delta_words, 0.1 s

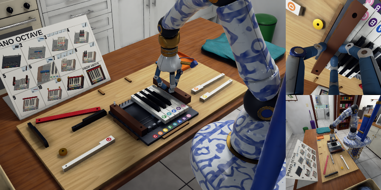R 91 675 971, 5 100 3, -76 5 -64, 26, tips 0 -24 147, 15 11 145, -16 11 144. Base. Camera 765, -1 59 81, 100 2 0

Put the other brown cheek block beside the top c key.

R down 5 tipaway 0 close 14t500507498i495495497m504496498 B500500500
